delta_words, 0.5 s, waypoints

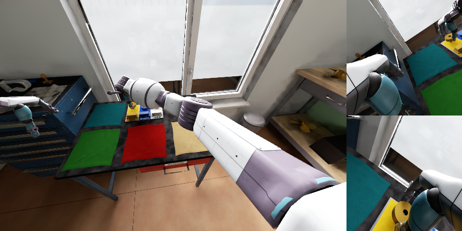R -321 568 695, 0 100 0, -22 0 98, 50, tips 21 21 153, 30 91 155, 6 91 154. L -593 396 358, 0 100 0, 17 0 -99, 119, tips 21 13 152, 30 -130 154, 6 -130 154. Base. Head -10 45. Camera 1427, 0 71 71, 100 0 0

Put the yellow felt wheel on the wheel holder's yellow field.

R down 13 tipaway 0 close 15t501518497i500489498m500494499 L right 0 E501500
